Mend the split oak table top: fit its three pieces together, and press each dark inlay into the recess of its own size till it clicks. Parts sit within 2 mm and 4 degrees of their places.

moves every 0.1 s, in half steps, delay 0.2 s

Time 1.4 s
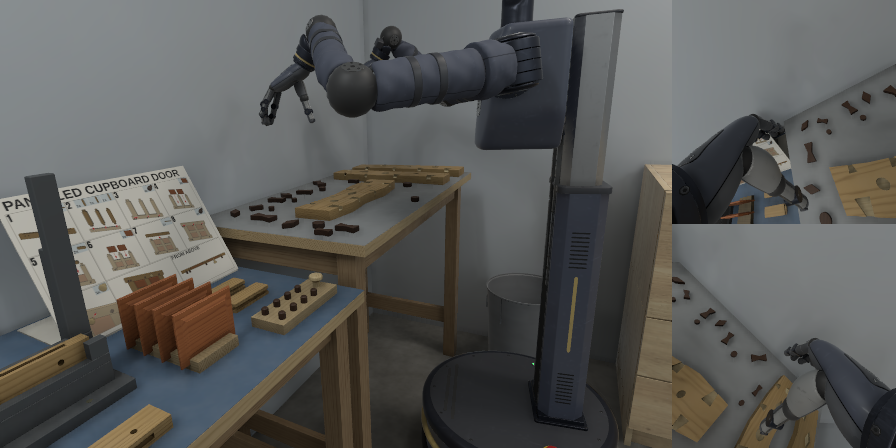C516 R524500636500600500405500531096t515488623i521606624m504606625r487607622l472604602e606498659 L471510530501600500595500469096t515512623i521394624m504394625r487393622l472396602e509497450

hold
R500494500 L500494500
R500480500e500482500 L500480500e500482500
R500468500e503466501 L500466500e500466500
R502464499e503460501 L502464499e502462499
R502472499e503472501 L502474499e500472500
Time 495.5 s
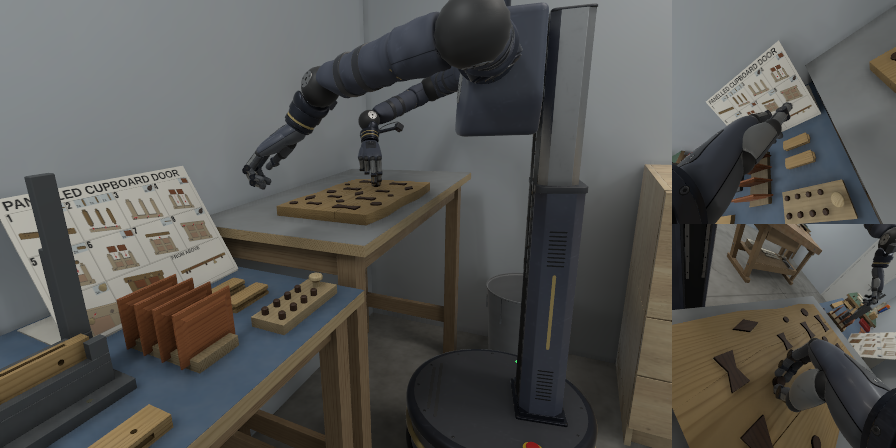C516 R531565595500600497494497400009t514535624i524559625m506559625r490543556l478542551e591492662 L470543466500600500595500470000t564404580i523419605m505416611r487422606l468431591e546482398

R489496505t500506499i499496499m500497499e489494498
R480498506t500505499l500500501
R478500507i499497499m500498499r500500501
R480504506t501504499i499498499r500499502l501499502
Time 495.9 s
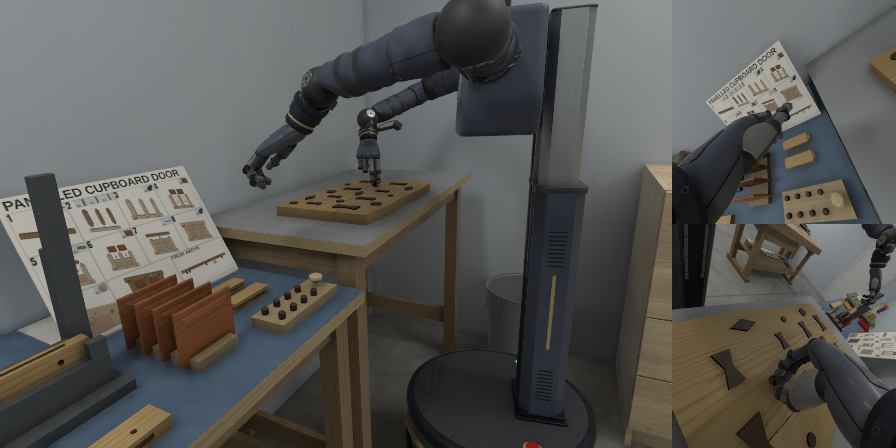C516 R529564596500600497494497400010t514534624i524559625m506559625r490543556l478542550e591491662 L471543466500600500595500470000t564404580i523419605m505416611r487422606l468431591e546482398

R489506502r500499502l501499502
R498504501r500499502l501499502
R501502502t500504499m500499500r500500502l500500502
Rr500500502
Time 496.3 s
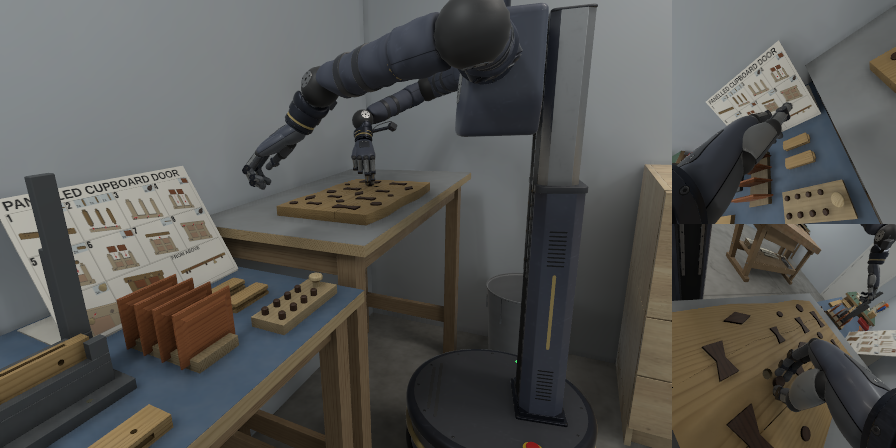C516 R526565597500600497494497400011t514533624i524560625m506559625r490542558l478541553e588492661 L470543466500600500595500470000t564404580i523419605m505416611r487422606l468431591e546482398

hold
Rt501503499l501499501
Ri500498500
Rt500501500i500499500m500499500l500501500
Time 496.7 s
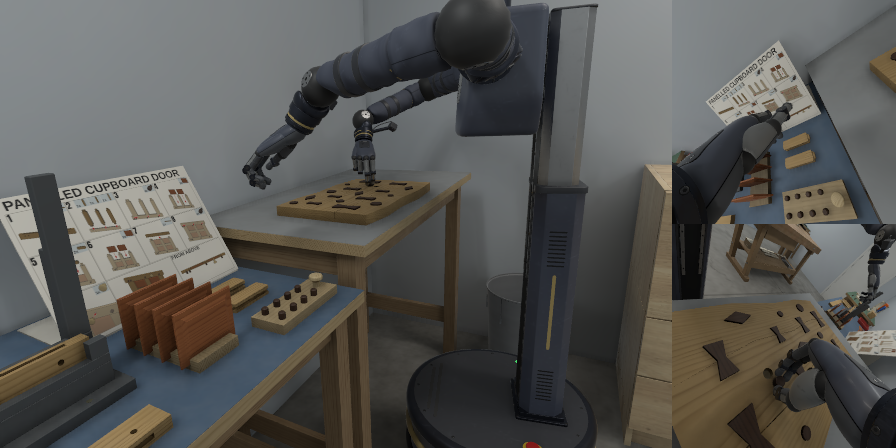C516 R526565597500600497494497400011t514533624i524560625m506560625r490542560l478541554e588492661 L471543466500600500595500470000t564404580i523419605m505416611r487422606l468431591e546482398

Rt500499500i500501500m500501500l500501499
Rt500498500i500502500m500503500
Rt500497500i500504500m500504500
Rt500496500i500504500m500505500
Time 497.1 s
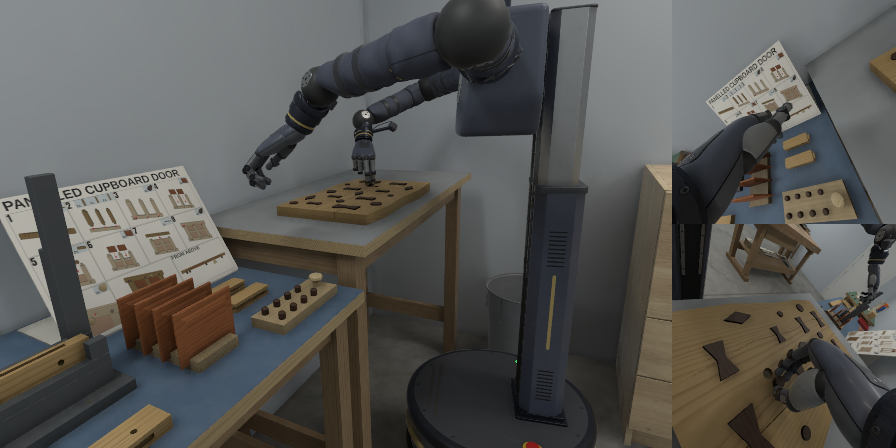C516 R526565597500600497494497400013t514532624i524561625m506560625r490542560l478541554e588492661 L471543466500600500595500470000t564404580i523419605m505416611r487422606l468431591e546482398

Rt500496500m500504500r500500502l500499502
Rt501498500i500502500l500499504
Rt501499500
Rr500500502l501499503
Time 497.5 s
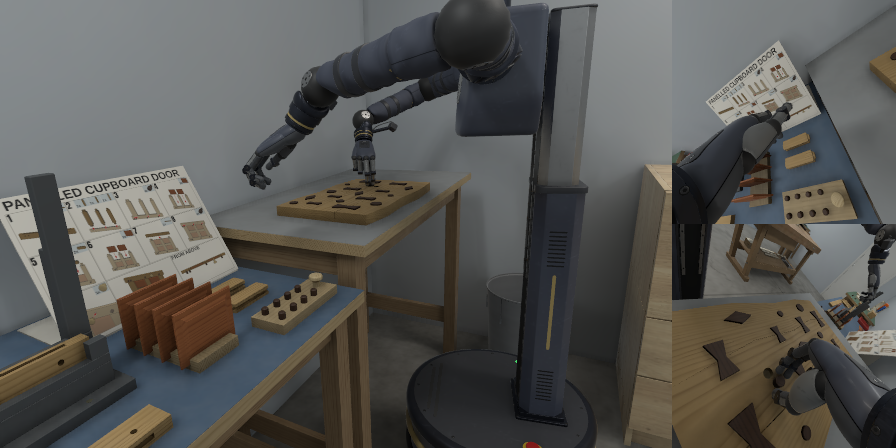C516 R526565597500600497494497400022t514528624i524565625m506566625r490542561l478540555e588492661 L471543466500600500595500470000t564404580i523419605m505416611r487422606l468431591e546482398

Rr500500502l501500501
Rr500500502l501500501
Rl500500501
R500498500r500499501
R500496500r500499501
R500496500
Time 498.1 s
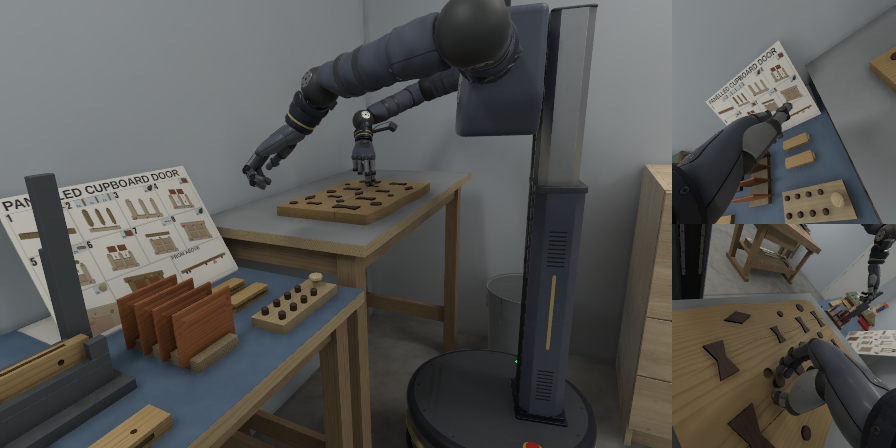C516 R526565597500600497494497400023t515528624i524566625m506566625r490542565l479539559e588492661 L471543466500600500595500470000t564404580i523419605m505416611r487422606l468431591e546482398

Rr500499501
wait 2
Rt500505500i500495500m500495500
hold
Rt500505500i500495500m500495500
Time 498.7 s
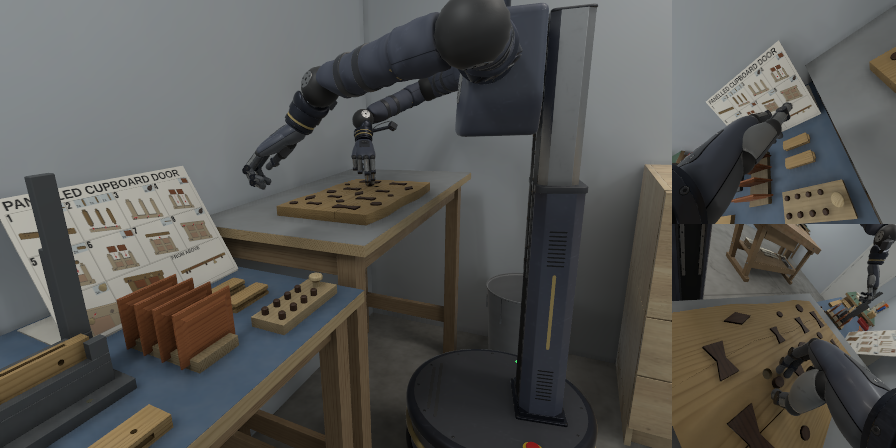C516 R526564597500600497494497400023t515528624i524566625m506566625r490540566l478539559e588492661 L470543466500600500595500470000t564404580i523419605m505416611r487422606l468431591e546482398

Rt500501500i500499500m500499500
Rt500504499i499497499m500498499r500500499l501500499
Rt501506498m500497499r500500497l501500497
Ri499496499
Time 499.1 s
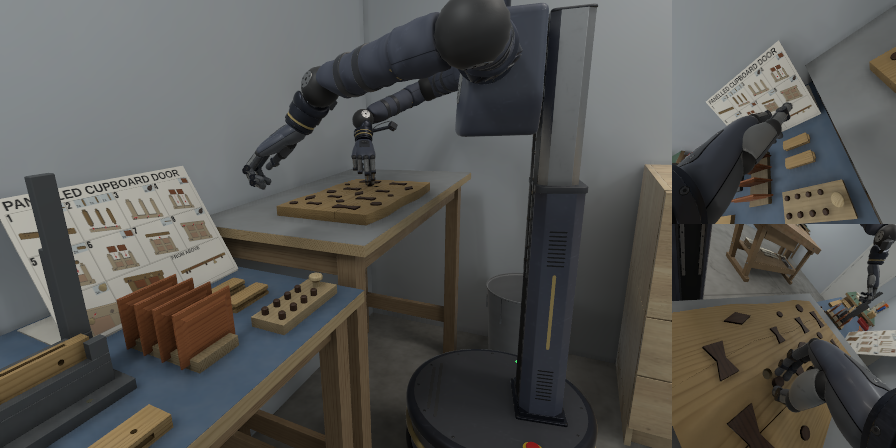C516 R526564597500600497494497400014t515532624i524561626m506561625r490540566l478539559e588492661 L471543466500600500595500470000t564404580i523419605m505416611r487422606l468431591e546482398

Rr500500497l500500497
Rt500505499r500500497
Rr500500497l500500498
Rl500501498
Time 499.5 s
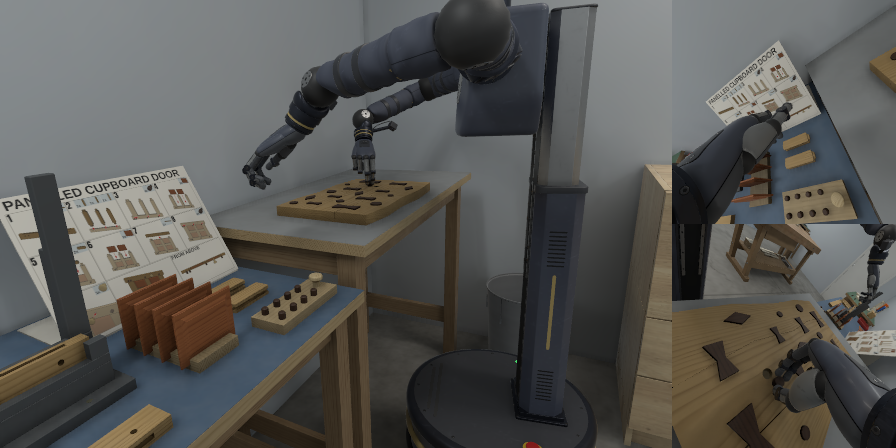C516 R526564597500600497494497400012t515533624i523560625m506560625r490540562l479539556e588492661 L471543466500600500595500470000t564404580i523419605m505416611r487422606l468431591e546482398

hold
Ri500497499r500501498l500501499
hold
hold
R500498500r500502499l500500499
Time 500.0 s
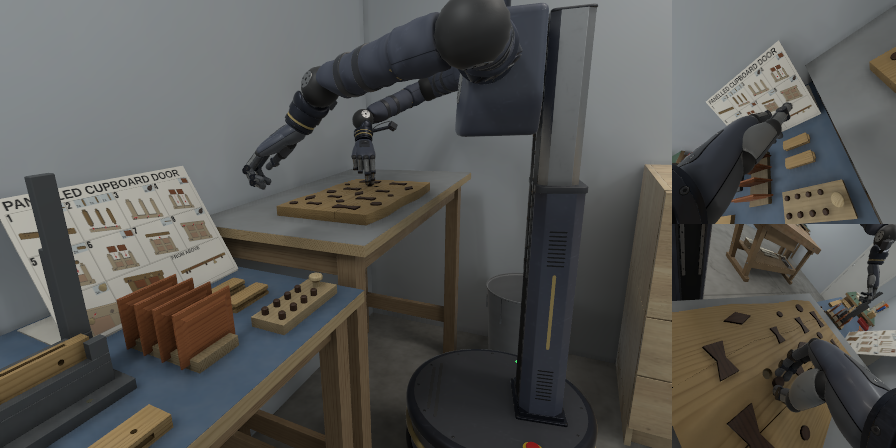C516 R526564597500600497494497400012t515533624i524560625m506560625r490540560l478540554e588492661 L471543466500600500595500470000t564404580i523419605m505416611r487422606l468431591e546482398

R500496500
R500496500
hold
hold
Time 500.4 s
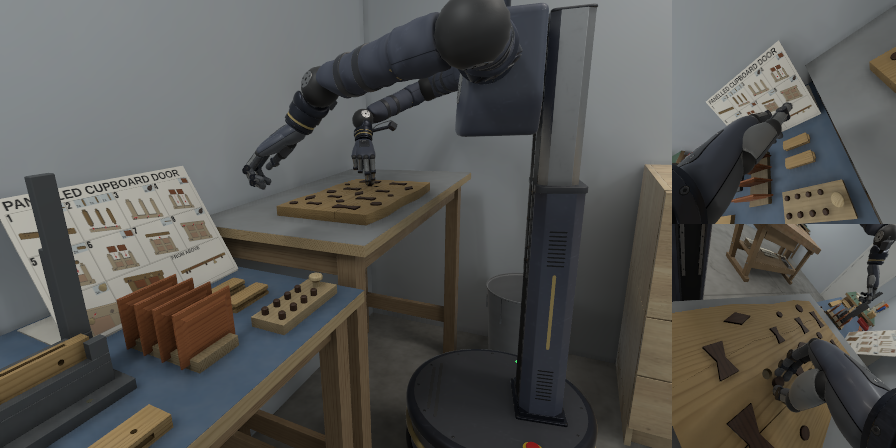C516 R526564597500600497494497400011t515533624i524560625m506560625r490542558l478541553e588492661 L470543466500600500595500470000t564404580i523419605m505416611r487422606l468431591e546482398

R509500496
R521500491
R525500491
R523500492
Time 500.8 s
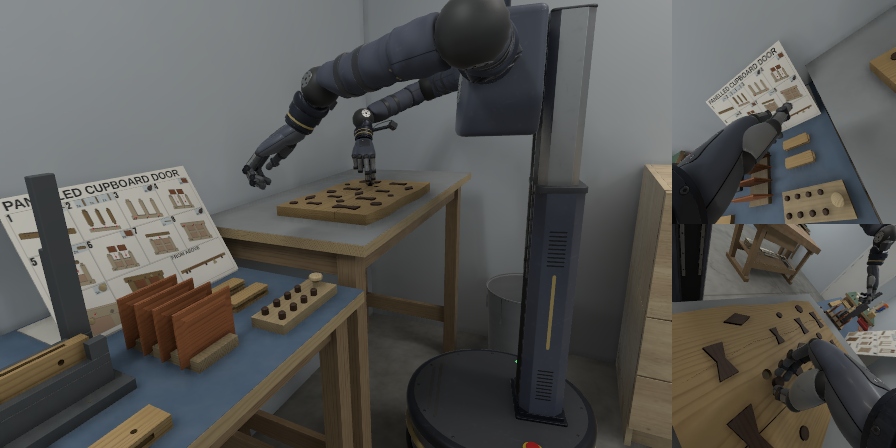C516 R527564597500600497494497400011t515533624i524560625m506560625r490542558l478540553e589492661 L470543466500600500595500470000t564404580i523419605m505416611r487422606l468431591e546482398

R514500496
hold
hold
hold
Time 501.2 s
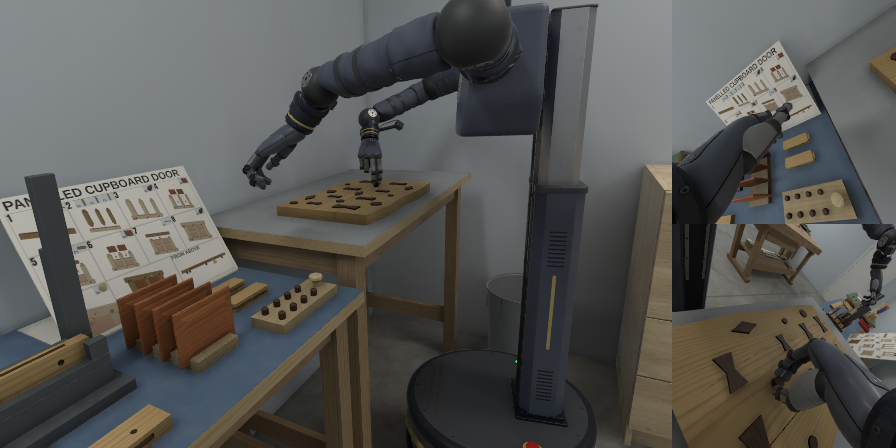C516 R531564595500600497494497400011t515533624i524560625m506560625r490542558l478540553e591491662 L471543466500600500595500470000t564404580i523419605m505416611r487422606l468431591e546482398

R500502500
R500504500
R500504500
hold
R500502500
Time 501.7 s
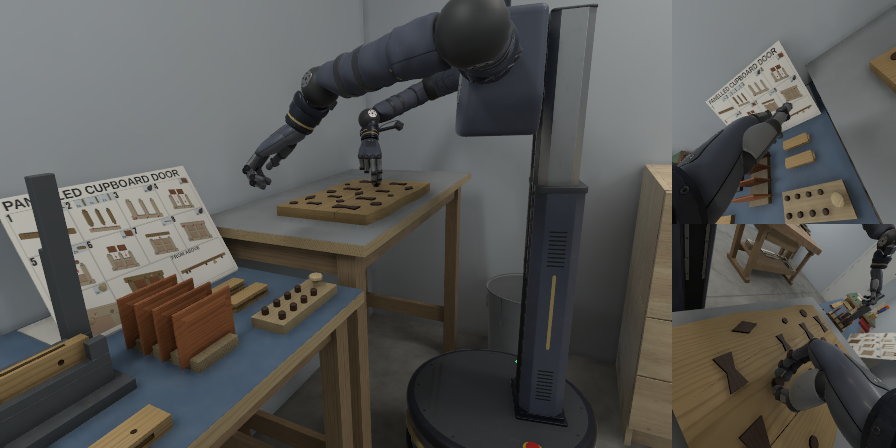C516 R531564595500600497494497400011t515533624i524560625m506560625r490542558l478540553e591492662 L471543466500600500595500470000t564404580i523419605m505416611r487422606l468431591e546482398

hold
hold
Rt502507498m500496498
Rt502512496i499494498m499494497
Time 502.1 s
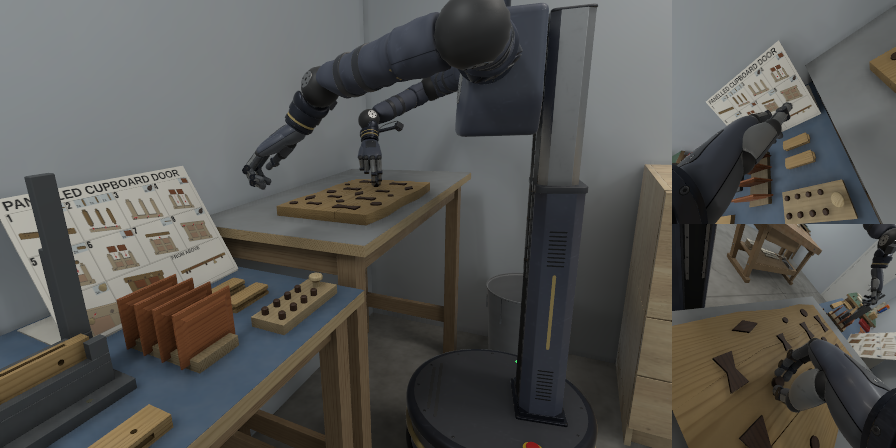C516 R531565595500600497494497400011t515533624i524560625m506560625r490542558l478540553e591492662 L471543466500600500595500470000t564404580i523419605m505416611r487422606l468431591e546482398

Rt502516495i498492498m499493497r499500499l501501499
R500502500i498492497
Ri498491497r500501498l500501499
R500502500
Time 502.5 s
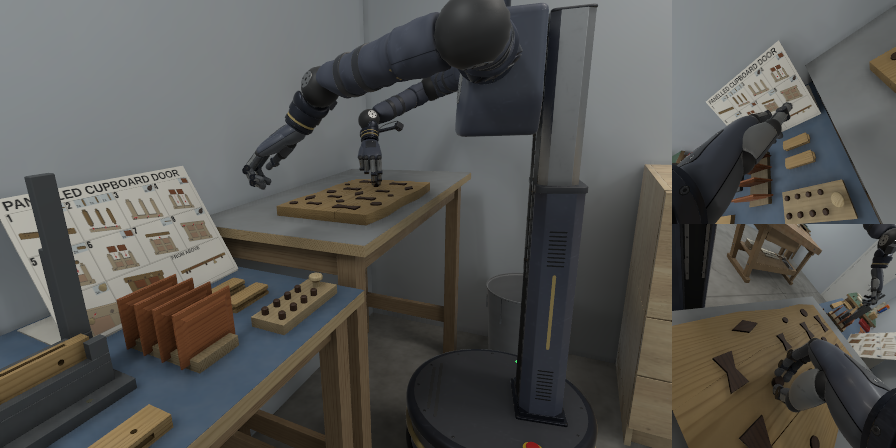C516 R531565595500600497494497400010t515534624i524560625m506559624r490542558l478541552e591492662 L470543466500600500595500470000t564404580i523419605m505416611r487422606l468431591e546482398

hold
R500502500
hold
hold
R500504500t502519493i498489496m500492497
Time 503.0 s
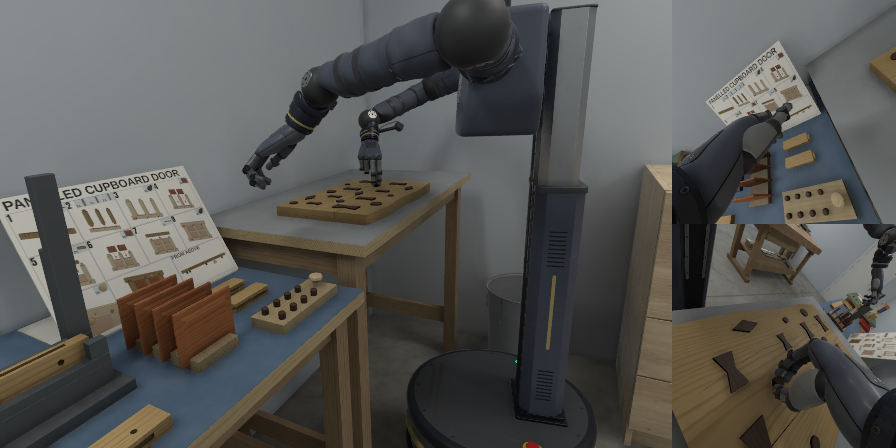C516 R531565595500600497494497400009t515535624i524560625m506558624r490543556l478542551e591492662 L471543466500600500595500470000t564404580i523419605m505416611r487422606l468431591e546482398

Rt502520493
R500506500t502520492i498488496m500491496
R500506500
hold
hold
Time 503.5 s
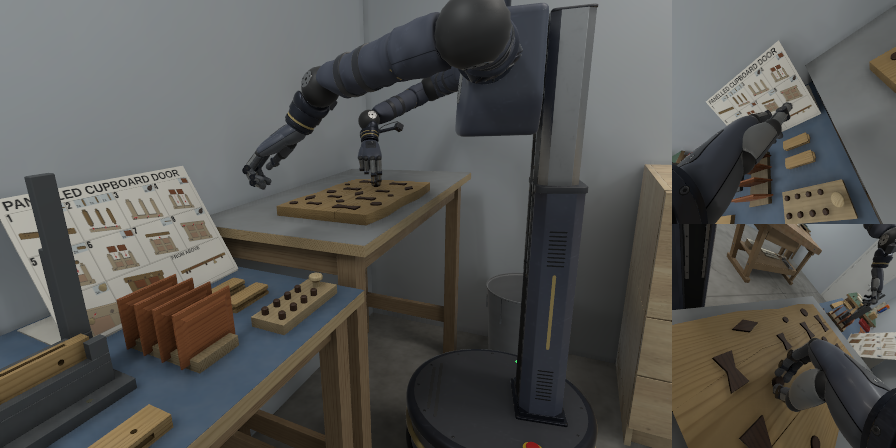C516 R531565595500600497494497400009t515535624i524560625m506558624r490543556l478542551e591492662 L471543466500600500595500470000t564404580i523419605m505416611r487422606l468431591e546482398

hold
R500506500t501522492i498487495
R500508500m500490496
R500508500t501522491
R500510500m499491496
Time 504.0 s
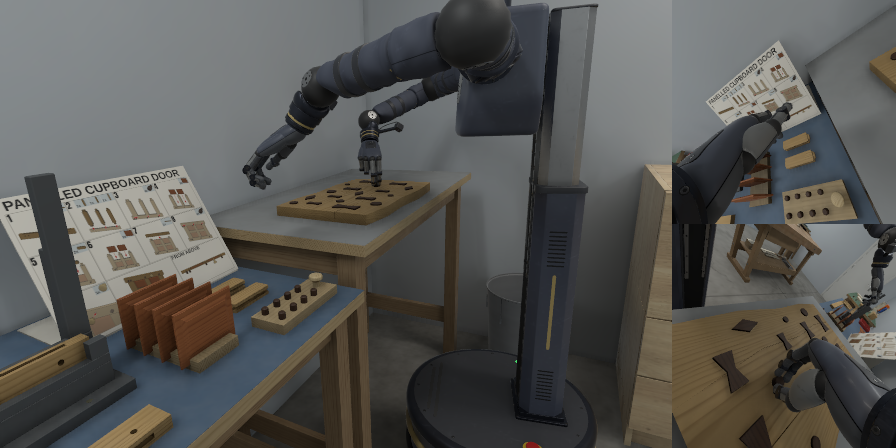C516 R531565595500600497494497400008t515535624i524559625m506558624r490543556l478542551e591492662 L471543466500600500595500470000t564404580i523419605m505416611r487422606l468431591e546482398

Rt501521492i497489496
hold
hold
R500504500
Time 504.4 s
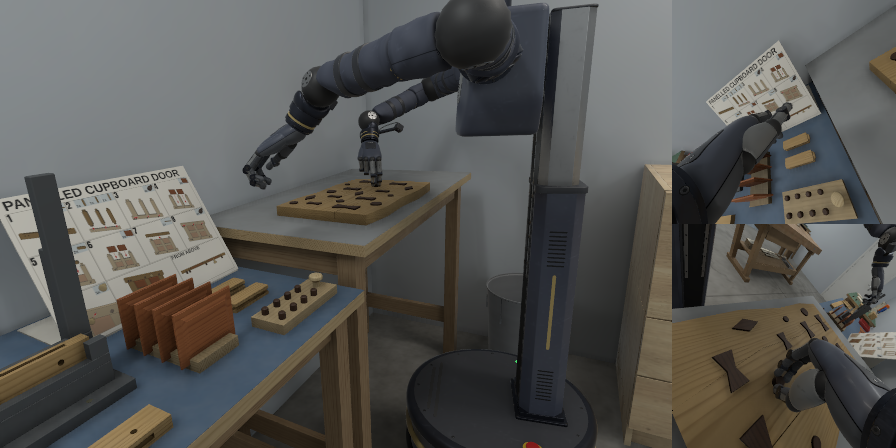C516 R531566595500600497494497400008t515535624i524559625m505558624r490543556l478542551e591492661 L471543466500600500595500470000t564404580i523419605m505416611r487422606l468431591e546482398

R500502500t502522492i498488496
R500502500
hold
Rt502520492i497489496
Rt502518493i497490496m501492496
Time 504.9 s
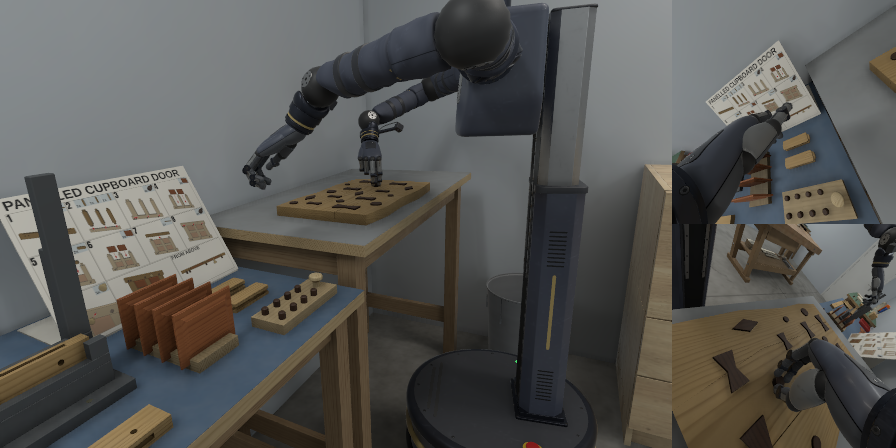C516 R531565595500600497494497400008t514535624i525558625m505558624r490543556l478542551e591492662 L471543466500600500595500470000t564404580i523419605m505416611r487422606l468431591e546482398

Rt502515494i498491496m501493497
Rt502515495i498491497m501494497
hold
R502500499t502520493i497489496m500492496
R502498499
Rt502519493
Ri497490496m499492497
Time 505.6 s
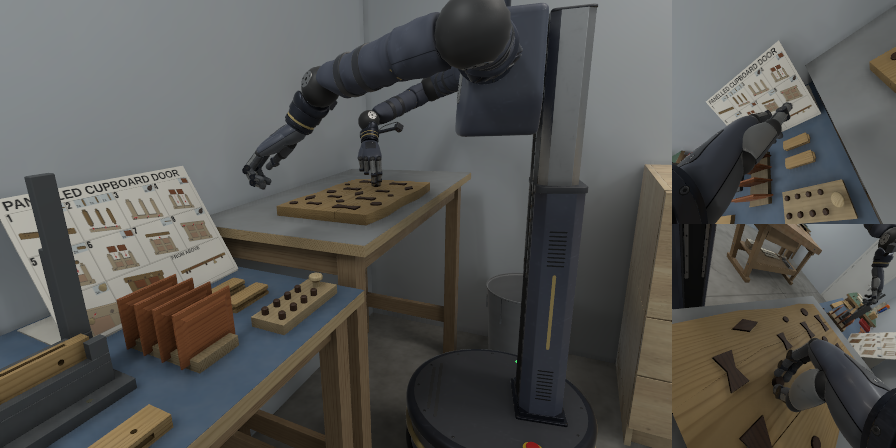C516 R531565595500600497494497400009t515535624i524559625m506559624r490543556l478542551e591492662 L471543466500600500595500470000t564404580i523419605m505416611r487422606l468431591e546482398

Rt502517494
Ri498490496
hold
Rt502517494
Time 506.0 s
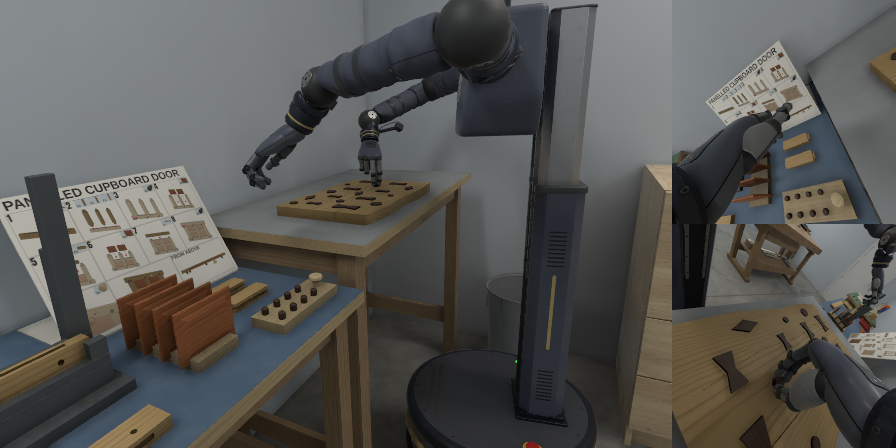C516 R531565595500600497494497400008t514535624i523559625m506558625r490543556l478542551e591492662 L471543466500600500595500470000t564404580i523419605m505416611r487422606l468431591e546482398

Rt502521492i497488495m500491496
Rt504534483i496481492m500484492
Rt506539479i496479490m500482490
R500502500
Ri497478489
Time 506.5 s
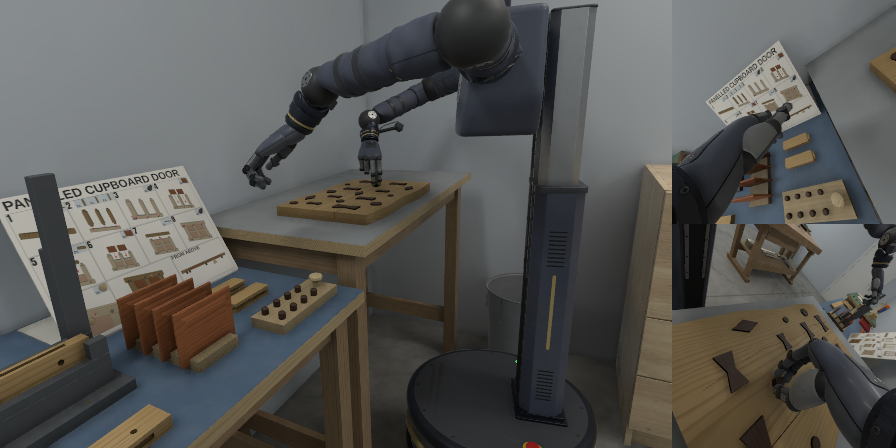C516 R531565595500600497494497400008t514535624i524558625m506558625r490543556l478542551e591492662 L471543466500600500595500470000t564404580i523419605m505416611r487422606l468431591e546482398

Rt506536480i499474488m504487493
Rt504528484i501474488m501497499
R499508496t503523486i501483492m501500500
Rt502517490i499486494m501502501
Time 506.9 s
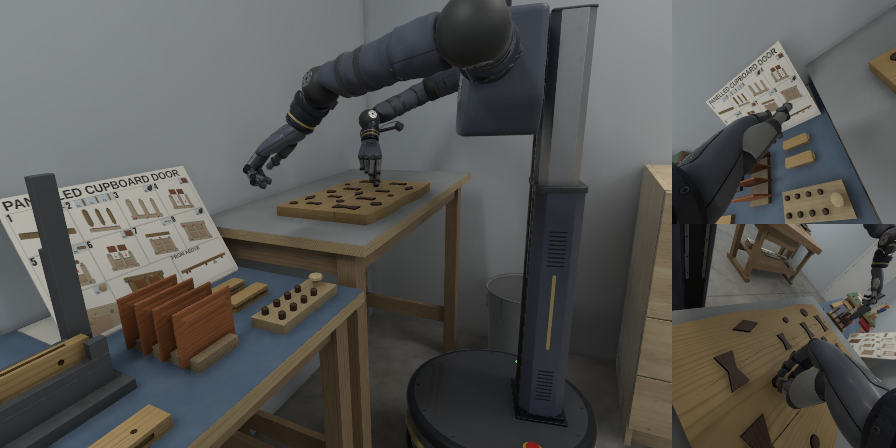C516 R531564596499600497494497400000t517547620i519556624m504543617r490543556l478542551e592492662 L471543466500600500595500470000t564404580i523419605m505416611r487422606l468431591e546482398

Rt501512493i499489495m501504502r500499501
Rt501508497i499491497m501505503l501499501
Rt498488505i501504501m501508507r500497510l501497508
Rt498488506m501506507
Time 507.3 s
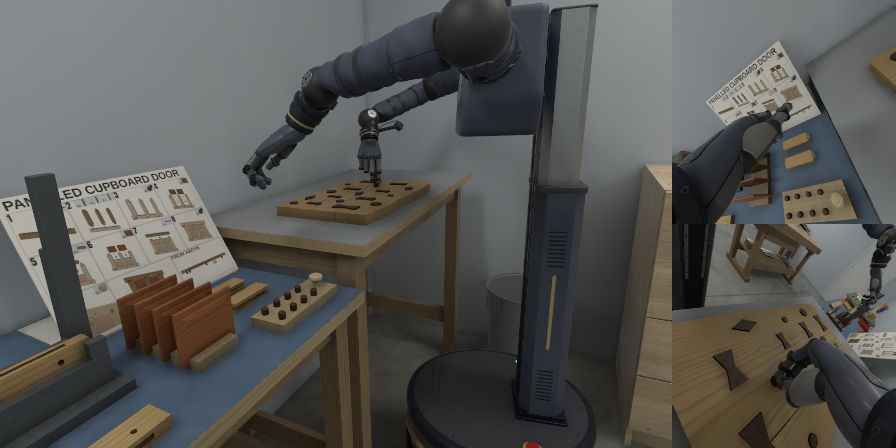C516 R531564596500600497494497400000t517549619i523556624m505545618r490543556l478542551e591492662 L471543466500600500595500470000t564404580i523419605m505416611r487422606l468431591e546482398

Rm501504505
R500508500t498497501i499497499m500502500r500500501
R499508503m500502500r500500499l500501499
R499506503r500501498
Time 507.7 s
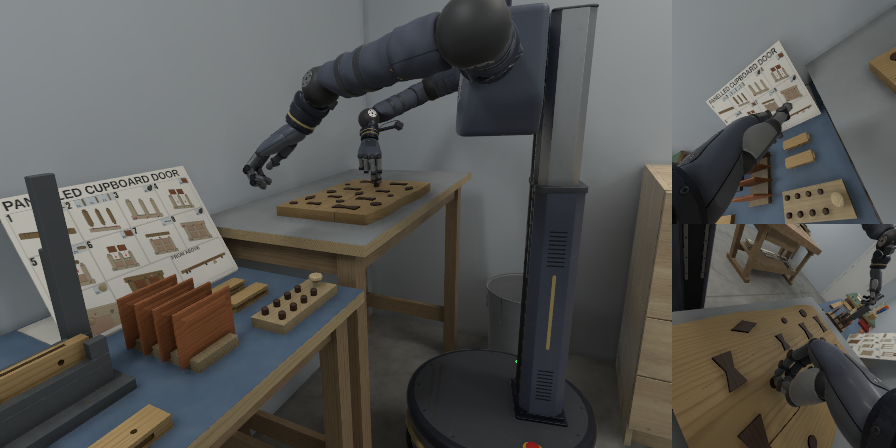C516 R531564595500600497494497400000t518545622i524559625m506549624r490540566l479539559e591492662 L471543466500600500595500470000t564404580i523419605m505416611r487422606l468431591e546482398

hold
R498502501l500500499
R499500503i500499500r500500499
Rt498498501
